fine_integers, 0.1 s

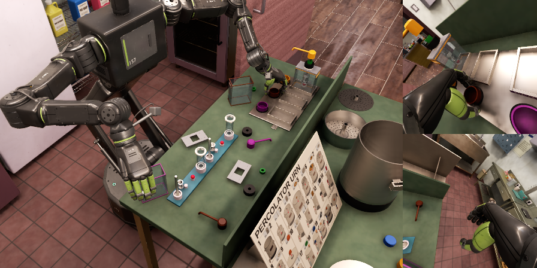R 541 -397 264, 1 0 -100, 93 -37 1, 50, tips 15 14 124, 21 79 125, 4 80 125, -12 80 122, -27 82 109. L 467 440 27, -1 2 -100, -58 -82 -1, 57, tips 15 -11 124, 24 -82 125, 6 -83 125, -10 -40 64, -21 -39 59. Base. Camera 1033 -721 1066, -45 52 -73, 76 65 -1
54082,-39657,26446,25922,17665,65,5034,1501,1423,12415,2098,7940,12520,405,7972,12544,-1243,7992,12175,-2718,8172,10911,46715,44010,2749,-29818,9455,179,5658,1500,-1086,12411,2384,-8206,12512,612,-8281,12547,-979,-4013,6379,-2149,-3938,5901,0,0,0

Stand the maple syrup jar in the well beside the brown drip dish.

54078,-39651,26451,25931,17672,77,5058,1512,1480,12446,2094,7974,12519,404,7947,12543,-1246,8057,12175,-2715,8180,10908,46726,43953,3038,-29829,9436,163,5666,1508,-1097,12414,2381,-8227,12512,610,-8272,12550,-980,-4019,6521,-2077,-3901,5938,0,-23,0
